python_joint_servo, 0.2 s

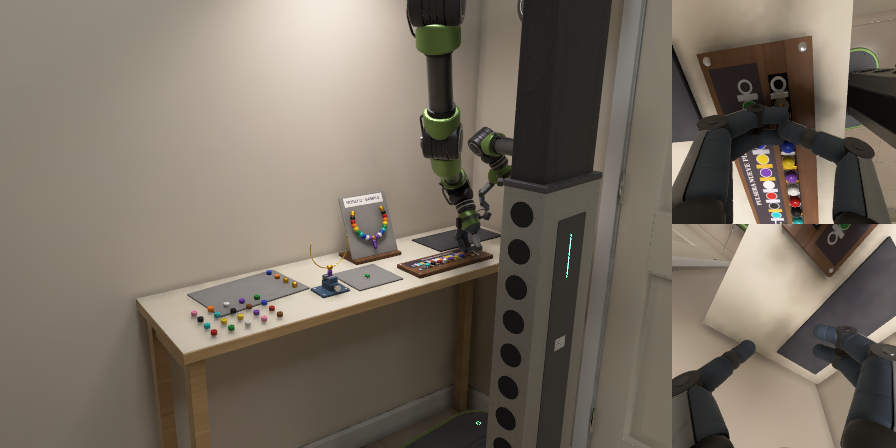R joints 16 -21 109 -34 -108 -57, 274 -338 937, 7 -4 -100, 79 62 3, 60, tips 0 -39 137, 12 38 139, -12 38 139. L joints -58 18 47 27 -91 31, 251 -165 821, 2 -13 -99, -95 32 -6, 0, tips 0 3 124, 12 -4 130, -12 -5 126. Torso joints 828. Base. Camera -920 1343 1487, 74 -61 -29, -63 -77 -1
right.servo_j([0.272, -0.359, 1.909, -0.595, -1.883, -0.997])
right.gripper.move(0.060)
right.move_thumb(0.000, -0.039, 0.137)
right.move_index(0.012, 0.038, 0.139)
right.move_middle(-0.012, 0.038, 0.139)
left.servo_j([-1.017, 0.318, 0.813, 0.468, -1.594, 0.542])
left.gripper.move(0.000)
left.move_thumb(0.000, 0.003, 0.124)
left.move_index(0.012, -0.004, 0.130)
left.move_middle(-0.012, -0.005, 0.126)
torso.move(0.828)
base.move(0.000, 0.000, 0.000)

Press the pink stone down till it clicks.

right.servo_j([0.274, -0.357, 1.913, -0.596, -1.888, -1.003])
left.servo_j([-1.012, 0.321, 0.791, 0.472, -1.582, 0.526])
left.move_thumb(0.000, 0.003, 0.128)
left.move_middle(-0.012, -0.003, 0.130)
torso.move(0.827)
